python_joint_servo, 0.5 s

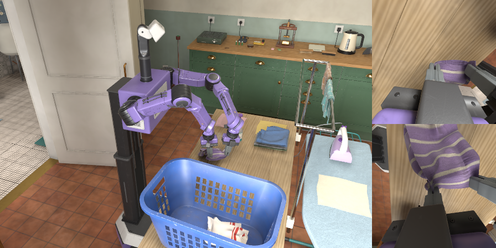R joints 121 -3 37 104 -54 -38 -24, 430 -12 915, 8 4 -100, 91 40 9, 3. L joints 88 15 69 72 -51 -84 11, 522 36 913, -15 -7 -99, -90 -39 17, 3. Torso joints 841. Base. Camera 761 -1435 2032, -27 80 -53, 95 31 -1
right.servo_j([2.104, -0.044, 0.641, 1.816, -0.943, -0.671, -0.422])
right.gripper.move(0.003)
left.servo_j([1.534, 0.268, 1.209, 1.263, -0.886, -1.468, 0.188])
left.gripper.move(0.003)
torso.move(0.841)
base.move(0.000, 0.000, 0.000)

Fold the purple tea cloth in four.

right.servo_j([2.186, -0.018, 0.708, 1.860, -0.891, -0.739, -0.418])
right.gripper.move(0.006)
left.servo_j([1.625, 0.337, 1.209, 1.377, -0.844, -1.507, 0.259])
left.gripper.move(0.006)
